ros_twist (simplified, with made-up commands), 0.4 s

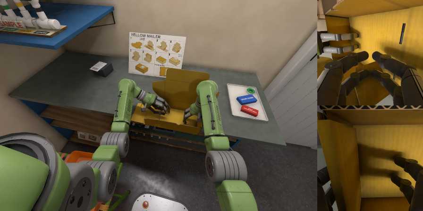R 568 -81 816, 0 2 -100, -3 100 2, 79, tips 18 -46 146, 18 49 146, -18 46 146, -18 -46 147. L 580 99 848, 1 -82 -58, -1 57 -82, 5, tips 19 10 147, 18 -11 147, -18 -8 146, -18 10 146. Base. Head 14 50. Camera 106 19 1463, 62 15 -77, 24 -97 0

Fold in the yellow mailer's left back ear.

right_twist: {linear: {x: 0.000, y: 0.000, z: 0.000}, angular: {x: 0.00, y: 0.00, z: 0.00}}
right_gripper: {position: 0.081}
right_thumb: {thumb_x: 0.000, thumb_y: 0.000, thumb_z: 0.000}
right_index: {index_x: 0.000, index_y: -0.005, index_z: 0.000}
right_middle: {middle_x: 0.000, middle_y: 0.000, middle_z: 0.000}
right_ring: {ring_x: 0.000, ring_y: 0.000, ring_z: 0.000}
left_twist: {linear: {x: 0.024, y: -0.022, z: -0.002}, angular: {x: 0.00, y: -0.01, z: -0.01}}
left_gripper: {position: 0.004}
left_thumb: {thumb_x: 0.000, thumb_y: 0.000, thumb_z: 0.000}
left_index: {index_x: 0.000, index_y: 0.003, index_z: 0.000}
left_middle: {middle_x: 0.000, middle_y: -0.003, middle_z: 0.001}
left_ring: {ring_x: 0.000, ring_y: 0.000, ring_z: 0.000}
cmd_vel: {linear: {x: 0.000, y: 0.000}, angular: {z: 0.000}}
head: {pan: 0.00, tilt: 0.00}
